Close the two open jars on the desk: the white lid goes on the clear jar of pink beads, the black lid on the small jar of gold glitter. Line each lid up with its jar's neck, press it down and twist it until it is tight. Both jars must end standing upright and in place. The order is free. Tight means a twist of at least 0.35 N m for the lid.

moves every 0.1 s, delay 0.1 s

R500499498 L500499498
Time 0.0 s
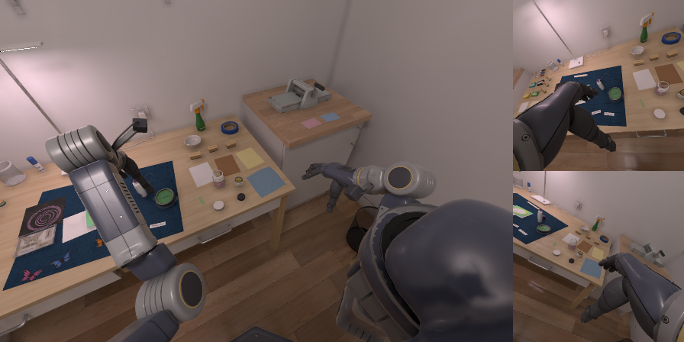C546 R541617343474596508457481588096t515488623i521606624m504606625r487607622l472604602e553632271 L417607347521597512570493429096t515512623i521394624m504394625r487393622l472396602e458605274

R500501498 L499501498
R499505499e500505500 L499505499e500505500
R499509499e501511501 L499510499e500510501
R500514499e502516502 L500514499e500515501
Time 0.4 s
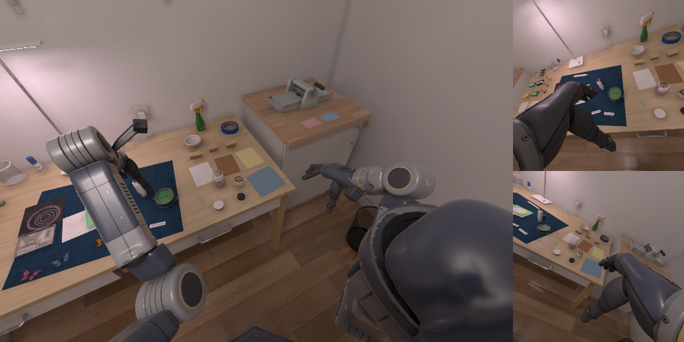C546 R541618343474596508457481588096t515488623i521606624m504606625r487607622l472604602e553631271 L417607347521597512570493429096t515512623i521394624m504394625r487393622l472396602e458605274

R500518499e500519500 L500518499e499519500
R499523498e497521498 L500523498e500522498
R499525498e495522497 L499525498e500523497
R500522499e498521499 L499522498e500522499
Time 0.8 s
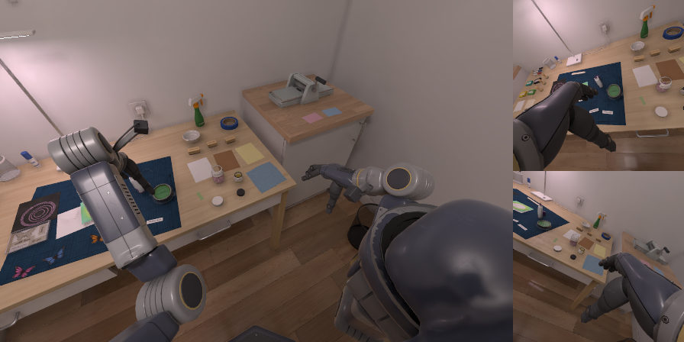C546 R541619343474596508457481588096t515488623i521606624m504606625r487607622l472604602e552631270 L417608347521597511570493429096t515512623i521394624m504394625r487393622l472396602e458605274

R500519499e501520501 L499519498e500520500
R500519499e501520501 L500519499e500520501
R499519498e500520500 L500520499e500520500
R499518498e501520500 L500518499e499519501
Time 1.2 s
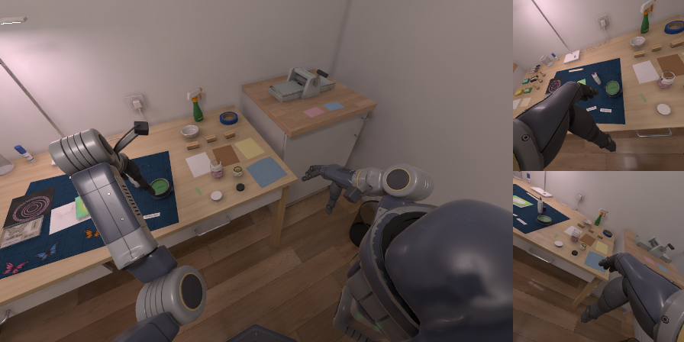C546 R542619343474596508457481588096t515488623i521606624m504606625r487607622l472604602e551631270 L417608347521597512570493429096t515512623i521394624m504394625r487393622l472396602e458605274

R500519499e501520500 L500519498e499520500
R500518499e501520501 L499519498e500519501
R500519499e500520500 L499519499e500520500
R499518499e501520500 L500518499e500519501
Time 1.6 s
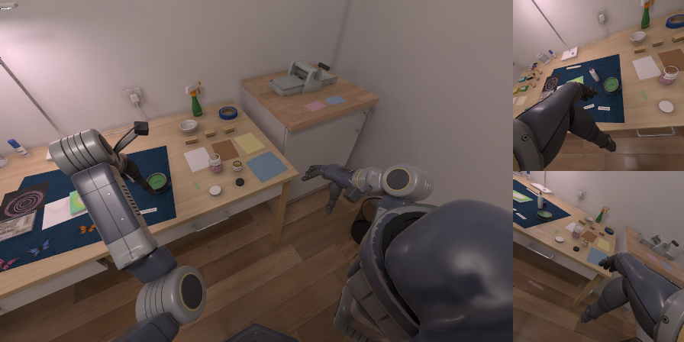C546 R541619343474596508457481588096t515488623i521606624m504606625r487607622l472604602e551631270 L417608347521597512570493429096t515512623i521394624m504394625r487393622l472396602e458605274

R499519498e500520500 L500519498e500520500
R500519498e500520500 L500520498e500520500
R500520499e500520500 L499520499e499520500
R500519499e501520501 L499519499e499519501
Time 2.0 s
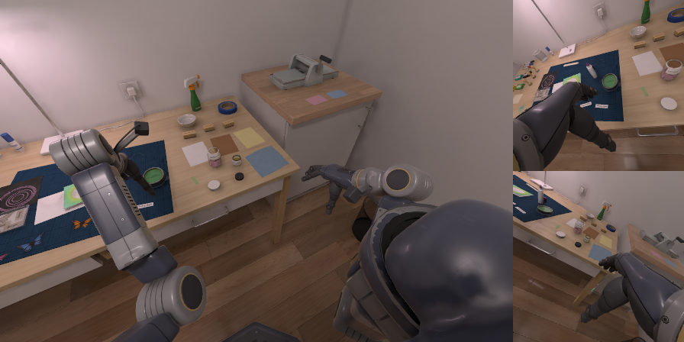C546 R541619343474596508457481588096t515488623i521606624m504606625r487607622l472604602e551631270 L417608347521597512570493429096t515512623i521394624m504394625r487393622l472396602e458605274

R500519499e500520501 L500519499e500520501
R499519499e500520500 L500519499e500520500
R499518498e501519500 L500518499e500519501
R500518498e501519501 L499518498e500519501
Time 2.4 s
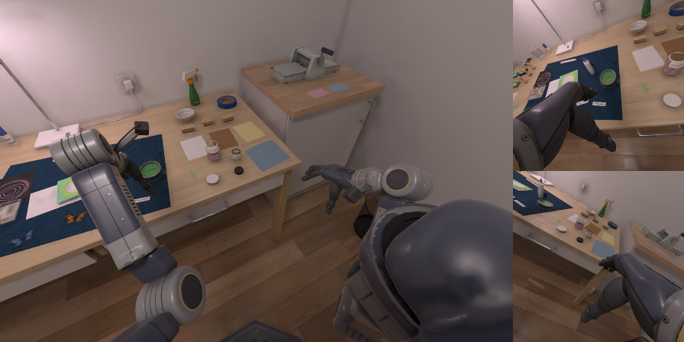C546 R541619343474596508457481588096t515488623i521606624m504606625r487607622l472604602e551631270 L417608347521597512570493429096t515512623i521394624m504394625r487393622l472396602e458605274

R500517499e502520501 L499518498e500519501
R500515499e505519503 L500515499e500518502
R500510499e506515504 L500510499e499513503
R500505499e503508502 L499505499e499507502
